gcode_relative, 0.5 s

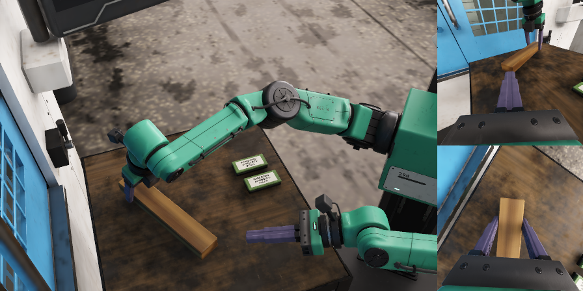R 424 -625 47, -11 -32 -94, -95 31 1, 49. L 450 -329 80, 34 -91 -24, -93 -36 0, 0. Camera 901 -150 847, -61 -33 -72, -44 90 -4

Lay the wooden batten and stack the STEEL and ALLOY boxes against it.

T1 G91 G1 X3.8 Y-1.6 Z-11.1 A-0.2 B-0.1 C0.8 S39.1
T2 G91 G1 X0.1 Y0.0 Z0.0 A0.0 B0.0 C0.0 S0.4
